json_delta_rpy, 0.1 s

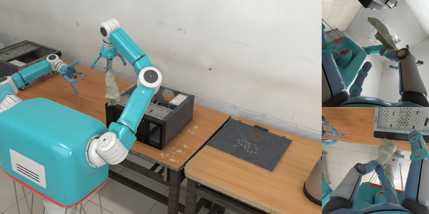R 431 39 419, 22 26 -94, -61 -72 -34, 0, tips 0 -4 124, 75 0 122, 0 8 125, -75 0 122. L 466 276 260, -14 -98 -14, 99 -14 0, 26, tips 0 20 123, 96 0 108, 0 -20 123, -96 0 108. Camera -761 -968 1137, 73 44 -52, 53 -85 3

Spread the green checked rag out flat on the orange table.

{"right": {"position": {"x": 10.1, "y": -1.5, "z": -2.4}, "rotation": {"roll": 0.2, "pitch": -0.4, "yaw": -2.5}}}
